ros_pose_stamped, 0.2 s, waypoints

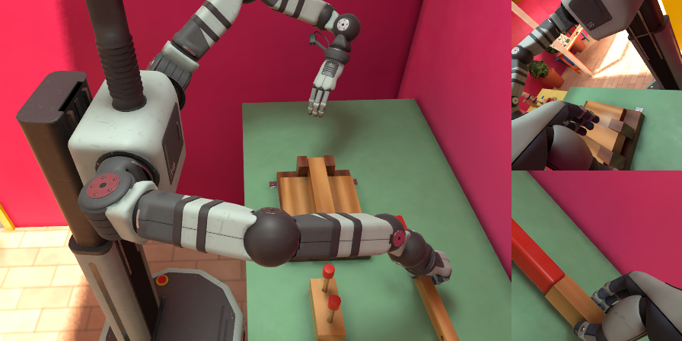R 693 -155 62, -3 15 -99, 97 23 0, 20, tips 14 21 105, 17 54 106, 3 54 105, -10 53 102. L 462 262 217, -6 3 -100, 37 93 0, 73, tips 12 4 105, 18 -82 106, 3 -82 106, -11 -83 102. Base. Camera 365 -706 892, -5 72 -70, 100 7 -1
right_pose: {position: {x: 0.6926, y: -0.1553, z: 0.0620}, orientation: {x: -0.619, y: -0.782, z: -0.048, w: 0.059}}
right_gripper: {position: 0.0197}
right_thumb: {thumb_x: 0.0136, thumb_y: 0.0214, thumb_z: 0.1047}
right_index: {index_x: 0.0174, index_y: 0.0537, index_z: 0.1055}
right_middle: {middle_x: 0.0031, middle_y: 0.0535, middle_z: 0.1050}
right_ring: {ring_x: -0.0103, ring_y: 0.0529, ring_z: 0.1023}
left_pose: {position: {x: 0.4617, y: 0.2621, z: 0.2168}, orientation: {x: -0.187, y: -0.982, z: -0.008, w: 0.033}}
left_gripper: {position: 0.0730}
left_thumb: {thumb_x: 0.0121, thumb_y: 0.0037, thumb_z: 0.1047}
left_index: {index_x: 0.0178, index_y: -0.0819, index_z: 0.1055}
left_middle: {middle_x: 0.0034, middle_y: -0.0820, middle_z: 0.1056}
left_ring: {ring_x: -0.0107, ring_y: -0.0827, ring_z: 0.1023}
base: {forward: 0.0000, left: 0.0000, turn_left: 0.000}

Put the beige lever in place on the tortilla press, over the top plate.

right_pose: {position: {x: 0.6928, y: -0.1553, z: 0.0623}, orientation: {x: -0.622, y: -0.779, z: -0.044, w: 0.057}}
right_gripper: {position: 0.0054}
right_thumb: {thumb_x: 0.0145, thumb_y: 0.0425, thumb_z: 0.0979}
right_index: {index_x: 0.0168, index_y: 0.0415, index_z: 0.1014}
right_middle: {middle_x: 0.0034, middle_y: 0.0486, middle_z: 0.1030}
right_ring: {ring_x: -0.0103, ring_y: 0.0511, ring_z: 0.1023}
left_pose: {position: {x: 0.4621, y: 0.2629, z: 0.2160}, orientation: {x: -0.189, y: -0.981, z: -0.009, w: 0.033}}
left_gripper: {position: 0.0732}
left_index: {index_x: 0.0179, index_y: -0.0818, index_z: 0.1058}
left_middle: {middle_x: 0.0034, middle_y: -0.0818, middle_z: 0.1056}
left_ring: {ring_x: -0.0108, ring_y: -0.0825, ring_z: 0.1024}
base: {forward: 0.0000, left: -0.0002, turn_left: 0.000}
